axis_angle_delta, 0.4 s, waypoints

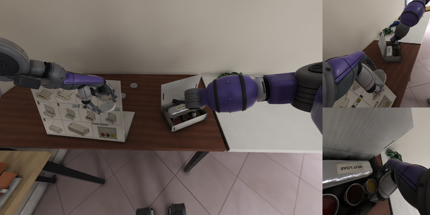R 508 -236 854, -7 -20 -98, 84 -54 5, 36, tips 15 12 124, 15 82 125, 6 43 74, -10 40 66. L 424 164 1046, -15 -17 -98, -75 66 0, 32, tips 15 -15 124, 15 -79 125, 6 -45 64, -10 -42 58. Base. Head -5 50. Camera 156 -7 1329, 64 -6 -77, -9 -100 0

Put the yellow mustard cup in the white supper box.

right position: -0.2 -1.1 6.9; rotation: 0.23 -0.11 0.97 6.7; thumb: 0.0 0.0 0.0; index: 0.0 0.0 0.0; middle: 0.0 0.0 0.0; ring: 0.0 0.1 -0.1
left position: 0.0 -0.2 0.0; gripper: 1.7; thumb: 0.0 -0.8 -0.1; index: 0.1 0.7 -0.1; middle: 0.0 0.0 0.0; ring: 0.0 0.0 0.0
base: 0.0 0.0 0.0
